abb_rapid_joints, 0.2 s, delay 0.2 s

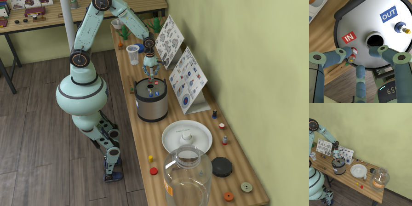R joints 9 20 122 2 33 150, 398 -64 295, 1 0 -100, -94 -34 -1, 36, tips 0 -26 146, 22 13 146, -23 13 146. Torso joints 318. Base. Camera 155 -1586 1460, 12 73 -67, 98 -21 -6
MoveAbsJ [9.3,19.6,122.3,1.5,33.5,149.5], vmax, fine, tool0;
g_MoveTo 35.6;
Set_thumb [0.0,-25.9,146.4];
Set_index [22.0,12.6,146.3];
Set_middle [-22.7,13.1,146.2];
Set_torso [317.6];
Set_base [0.0,0.0,0.0];

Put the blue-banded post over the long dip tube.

Set_thumb [0.0,-26.0,146.4];
Set_index [22.0,12.3,146.3];
Set_middle [-22.8,13.3,146.2];
Set_base [11.6,-41.0,0.0];
